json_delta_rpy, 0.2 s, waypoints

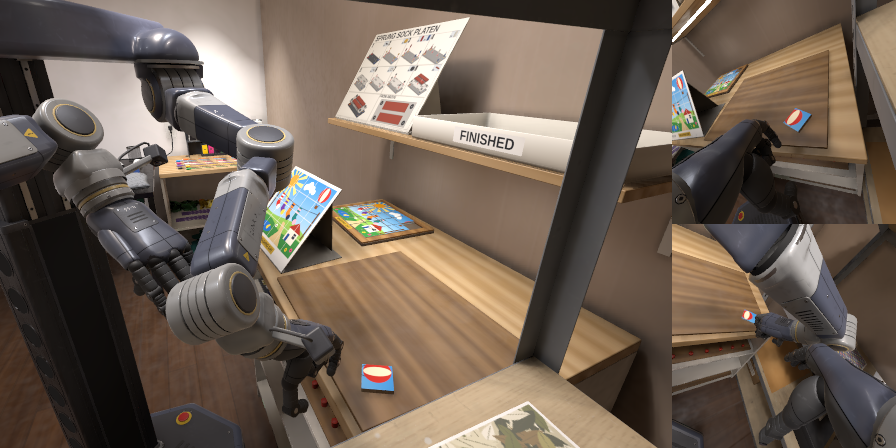R 343 -82 183, 0 0 -100, 100 0 0, 96, tips 15 -12 123, 21 106 124, 4 106 125, -13 107 122, -28 104 102. L 536 -25 49, 14 -1 -99, -12 -99 -1, 35, tips 15 -12 111, 15 -82 112, 6 -44 74, -10 -40 66, -21 -40 59. Base. Camera 707 -346 458, -38 84 -39, 91 42 1

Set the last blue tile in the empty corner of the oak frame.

{"right": {"position": {"x": 0.1, "y": 0.2, "z": 0.0}, "rotation": {"roll": -0.1, "pitch": -0.1, "yaw": 0.0}, "thumb": {"thumb_x": 0.0, "thumb_y": 0.1, "thumb_z": 0.0}}, "left": {"position": {"x": 45.1, "y": 17.6, "z": 1.6}, "rotation": {"roll": 0.0, "pitch": 3.6, "yaw": -28.0}, "grip": 0.36, "thumb": {"thumb_x": -0.1, "thumb_y": 0.1, "thumb_z": 0.0}, "index": {"index_x": 0.0, "index_y": 0.0, "index_z": -0.1}, "middle": {"middle_x": 0.0, "middle_y": 0.0, "middle_z": -0.3}, "ring": {"ring_x": 0.0, "ring_y": -0.1, "ring_z": 0.1}, "little": {"little_x": 0.3, "little_y": 0.0, "little_z": 0.0}}, "base": {"forward": 0.8, "left": 0.2, "turn_left": 0.0}}
